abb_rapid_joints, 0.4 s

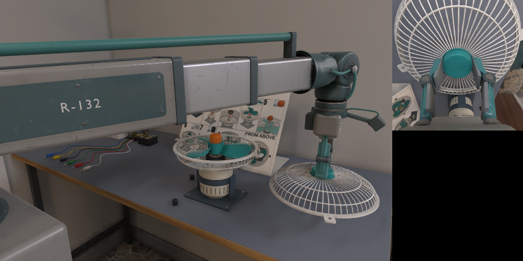R joints 28 92 116 116 0 -92 58, 664 -319 143, 0 0 -100, -100 -7 0, 46. Torso joints 678. Base. Camera 0 -428 412, 79 56 -27, 57 -82 -2
MoveAbsJ [27.5,91.9,116.0,116.0,0.3,-92.0,58.2], vmax, fine, tool0;
g_MoveTo 45.8;
Set_torso [677.7];
Set_base [0.0,0.0,0.0];

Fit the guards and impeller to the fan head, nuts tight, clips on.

MoveAbsJ [23.6,102.3,110.6,110.6,-0.2,-102.4,33.0], vmax, fine, tool0;
g_MoveTo 36.6;
